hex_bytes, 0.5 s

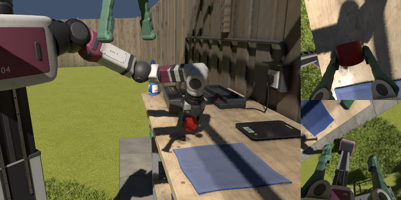R -39 3 479, 0 100 0, -62 0 -78, 100. L 148 359 962, -6 92 39, 99 -1 17, 63. Camera 412, -1 26 97, 100 3 0

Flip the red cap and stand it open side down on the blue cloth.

7FF80380080080080000069384256C8483B570F617
